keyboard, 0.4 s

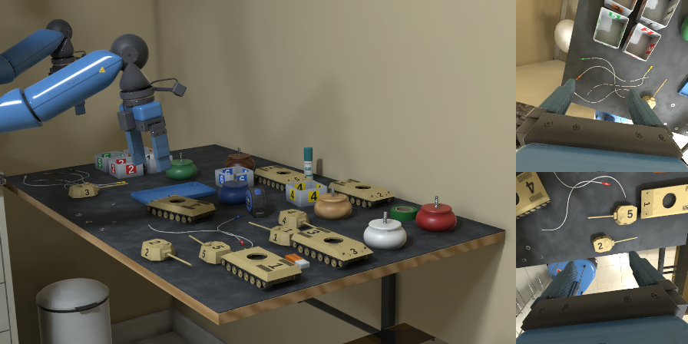R -227 354 1581, 13 99 4, 59 -4 -80, 94. L -559 353 2316, 6 100 6, 69 1 -72, 94. Base. Camera 557, -1 23 97, 100 3 0

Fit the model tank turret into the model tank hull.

R> a33 f7 w62 k1 q23 l6
